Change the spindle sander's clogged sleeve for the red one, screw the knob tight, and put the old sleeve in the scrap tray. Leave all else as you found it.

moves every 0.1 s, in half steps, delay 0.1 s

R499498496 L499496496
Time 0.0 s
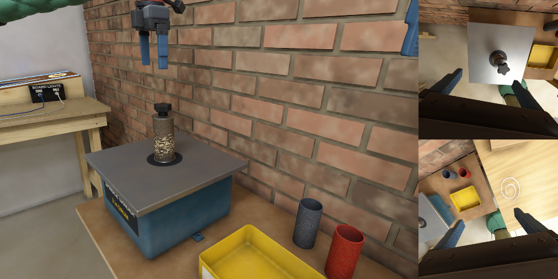C522 R555503300500600500553500415110e576465175 L463516409500600500553500415110e346495374

L499496496 B500500505
B500500519
B500500538
B500500553
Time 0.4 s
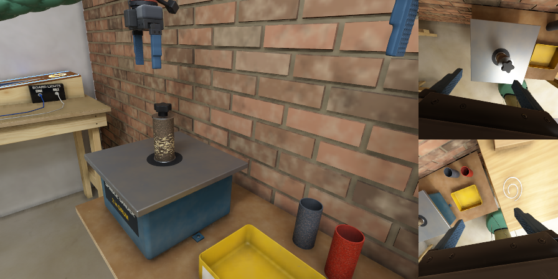C522 R552503304500600500556500417110e576465179 L455516410500600500556500417110e342495373

B500500562
B500500565
B500500560
B500500547
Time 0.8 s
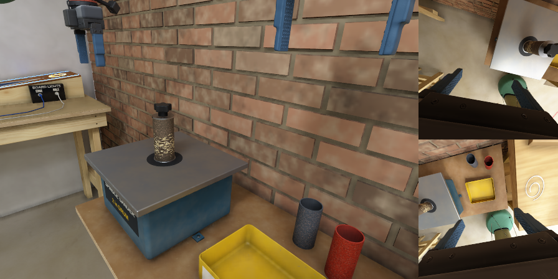C522 R529503327500600500570500428110e576464206 L416516415500600500570500428110e313495359

B500500531
hold
hold
hold
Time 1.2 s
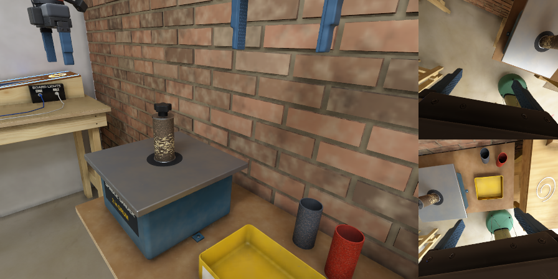C522 R520503335500600500575500433110e574465221 L400516414500600500575500433110e298495349

hold
hold
hold
R500496497
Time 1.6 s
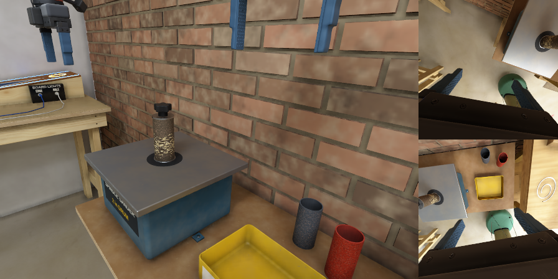C522 R519503335500600500575500434110e574465222 L400516415500600500575500434110e297495349

hold
hold
hold
L521500491500522500496e519498513
